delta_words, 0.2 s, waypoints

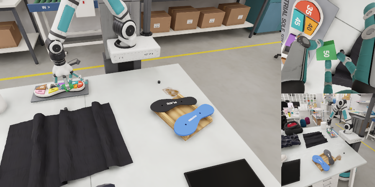R -424 651 813, 1 100 0, -20 0 -98, 47, tips 0 -31 147, 103 -34 137, 18 25 146, -19 26 146, -103 -33 136. Base. Camera 765, 1 66 75, 100 -2 0

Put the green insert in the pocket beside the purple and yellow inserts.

R left 63 away 35 tipaway 1 cw 14 close 14t500503499i500500500m499498499r501497499l500500500 B500500500
